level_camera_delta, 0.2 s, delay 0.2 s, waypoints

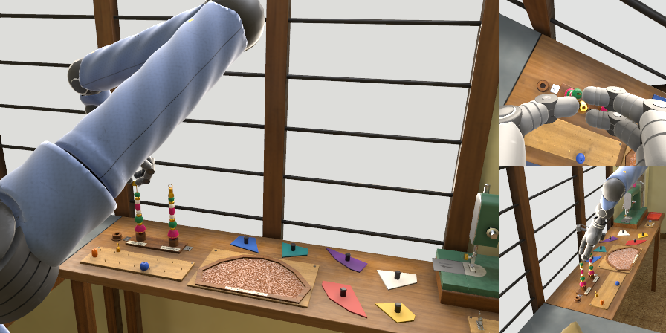R -330 489 1242, 15 90 42, 98 -18 4, 5, tips 0 -16 159, 15 8 159, -15 15 161. Camera 1493, 0 33 94, 100 -1 0

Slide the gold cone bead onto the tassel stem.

R500504518500500502495t500503499i500500500m500496498
